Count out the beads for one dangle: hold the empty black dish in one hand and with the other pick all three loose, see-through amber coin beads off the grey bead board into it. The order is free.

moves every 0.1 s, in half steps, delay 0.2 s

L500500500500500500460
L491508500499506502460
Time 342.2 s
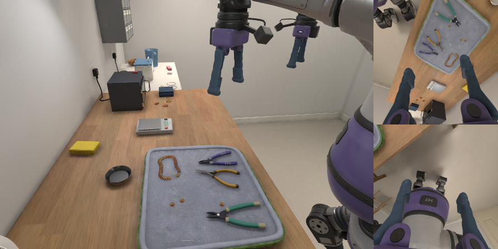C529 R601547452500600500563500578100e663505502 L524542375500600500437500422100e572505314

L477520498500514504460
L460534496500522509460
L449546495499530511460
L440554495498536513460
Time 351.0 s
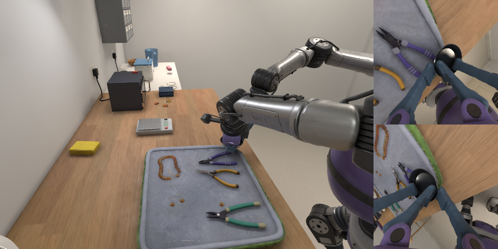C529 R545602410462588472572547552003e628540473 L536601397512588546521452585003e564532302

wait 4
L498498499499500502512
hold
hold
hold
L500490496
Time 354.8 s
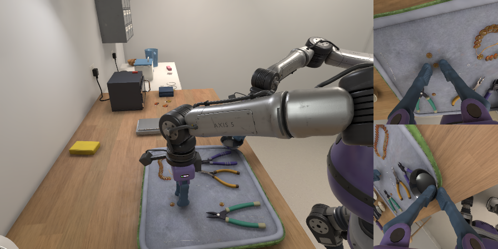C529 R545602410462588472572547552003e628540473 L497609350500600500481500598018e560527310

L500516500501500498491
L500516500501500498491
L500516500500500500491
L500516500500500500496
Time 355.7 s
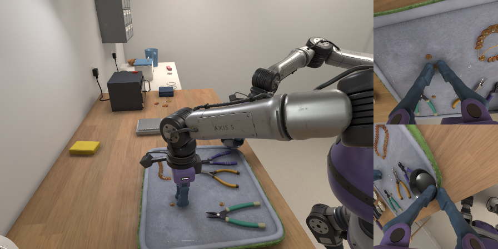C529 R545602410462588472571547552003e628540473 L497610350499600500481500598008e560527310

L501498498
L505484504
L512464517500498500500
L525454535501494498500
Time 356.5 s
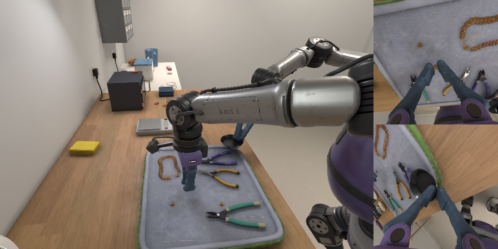C529 R545602410462588472572547552003e628540473 L504601359502600501476499597008e562520311

L558488582506486492500e497476530
L558488582506488492500e496476531
L558488582504488491500e496476536
L557488579504488493500e497478538
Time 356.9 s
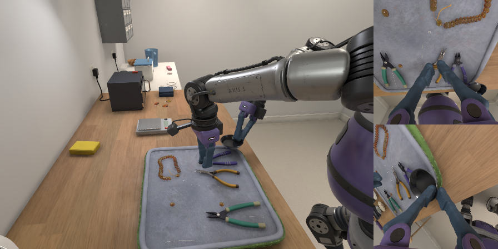C529 R545602410462588472572547552003e628540473 L517597377508600505466498594008e562514318

L556492576505490494500e497480538
L551496569504492495500e493490532
L544498561504494495500e488504525
L532506549e487506522
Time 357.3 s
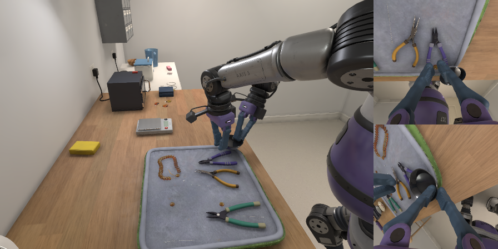C529 R545602410462588472572547552003e628540473 L530595394512599508458498591008e561510327

L524520534501498498500e487510518
L515526519501498498500e485518508
L505526507e487520498
L500518500e491516496
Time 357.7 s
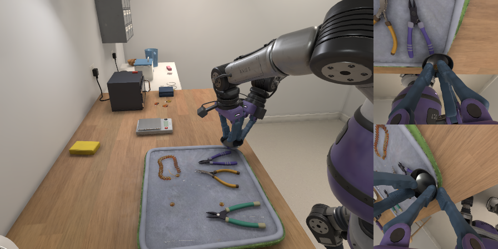C529 R545602410462588472572547552003e628540473 L537598404514599509456498590008e558512331

hold
hold
hold
L500500500500500500507
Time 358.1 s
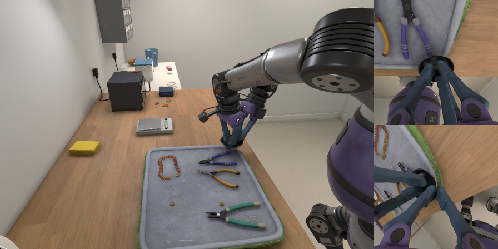C529 R545602410462588472572547552003e628540473 L537601404514599510456497590008e557514331

hold
hold
hold
L498490499
L494470495500502500500
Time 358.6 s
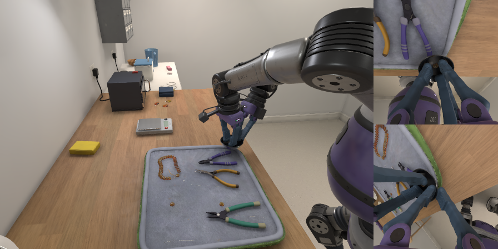C529 R545602410462588472572547552003e628540473 L537601404514599510456497590015e557514331

L482462478499506502503
L462472450498510504500
L445488431497514505500
L438500421496516507500
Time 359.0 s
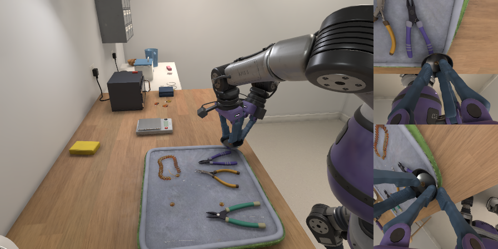C529 R545602410462588472571547552003e628540473 L534595401513599509459497591018e559514325

L436508417496516507500
L434512417496516507500e506524465
L435516419496518507500
L435514419496518507500
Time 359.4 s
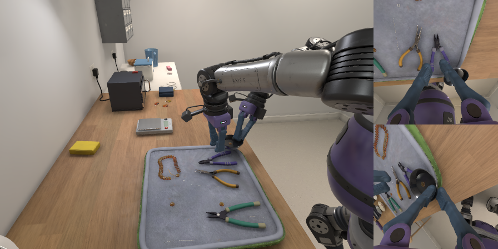C529 R545602410462588472571547552003e628540473 L520595383509599506470497595018e560520315

L436514417495516506500
L437514423496516507500
L443514430496516507500
L449512435496514507500
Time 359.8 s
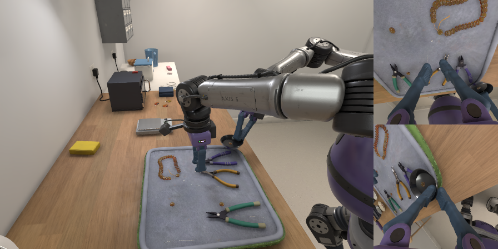C529 R545602410462588472571547552003e628540473 L505598365505600503483498598018e560527310

L457510446497510505500
L464508456496508505500
L473506469496508503500
L483504480
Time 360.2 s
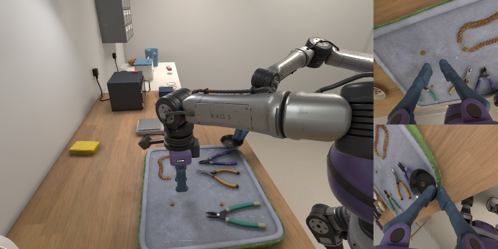C529 R545602410462588472572547552003e628540473 L495601351501600501493499600018e560530308

L489502486499502502500
L493500492
hold
hold
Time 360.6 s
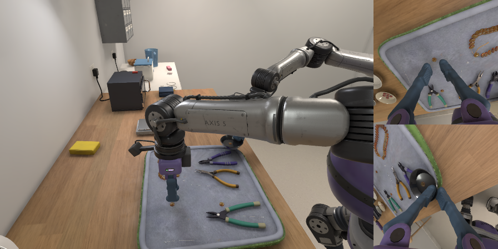C529 R545602410462588472572547552003e628540473 L491601347500600500496500600018e559531309

L500500500
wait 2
L500512500502502501500
L502524501
L503530499
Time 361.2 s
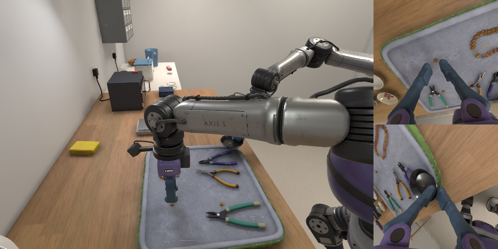C529 R545602410462588472572547552003e628540473 L491602347500600500496500600018e559531308

L500530500
L500528500
L500522500
L500516500
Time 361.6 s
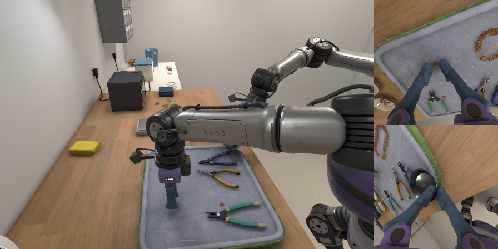C529 R545602410462588472572547552003e628540473 L491608347500600501497499600018e559533308

L500516500500502500500
L500518500500502500491
L500518500500500500491
L500518500501500498491
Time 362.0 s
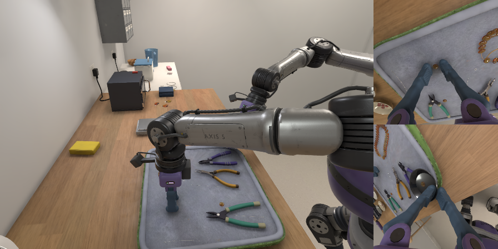C529 R545601410462588472571547552003e628540473 L491610347499600500497500600018e558534309

L499516502501500498494
hold
hold
hold
